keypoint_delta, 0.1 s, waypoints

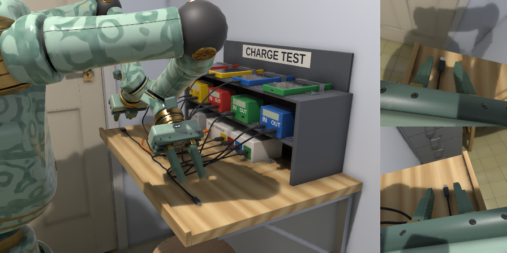R -1 316 660, 35 64 -69, -90 1 -44, 37. L -224 315 1101, -34 65 68, 89 -1 45, 38. Base. Camera 372, 0 30 95, 100 1 0

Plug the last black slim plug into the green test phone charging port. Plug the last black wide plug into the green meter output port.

R501506497493501499509501506 L499507502493501496509501505 B500500500
